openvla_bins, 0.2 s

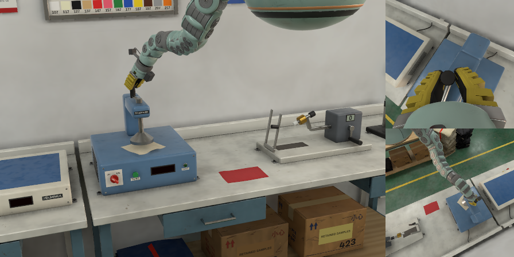R -244 -179 1771, -49 65 57, 56 -27 78, 18. Camera 1520, -3 -96 -29

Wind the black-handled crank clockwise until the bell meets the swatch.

141 127 129 128 128 128 11
